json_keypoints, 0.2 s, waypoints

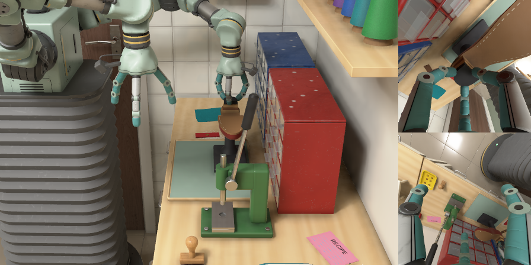R 371 -382 381, 0 0 -100, 0 100 0, 142, tips 0 -82 147, 71 41 147, -71 41 147. L 600 46 217, 1 1 -100, -19 -98 -1, 35, tips 0 24 145, 21 -14 145, -23 -13 145. Base. Camera 544 -1474 868, -3 89 -46, 100 3 -1
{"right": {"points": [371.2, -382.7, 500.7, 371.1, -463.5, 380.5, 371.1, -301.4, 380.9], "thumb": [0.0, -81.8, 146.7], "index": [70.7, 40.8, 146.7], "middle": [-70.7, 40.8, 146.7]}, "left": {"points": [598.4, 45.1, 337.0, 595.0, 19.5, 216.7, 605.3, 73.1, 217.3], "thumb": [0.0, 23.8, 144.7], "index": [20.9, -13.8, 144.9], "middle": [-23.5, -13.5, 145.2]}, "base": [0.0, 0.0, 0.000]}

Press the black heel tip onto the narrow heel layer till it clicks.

{"right": {"points": [372.0, -382.2, 500.5, 372.0, -463.1, 380.4, 371.9, -301.0, 380.6]}, "left": {"points": [597.8, 45.1, 321.0, 595.5, 26.4, 200.8, 603.2, 66.3, 201.3], "thumb": [0.0, -13.7, 119.0], "index": [-23.6, 11.4, 102.2], "middle": [22.7, 13.6, 102.3]}, "base": [-0.2, 0.4, 0.000]}
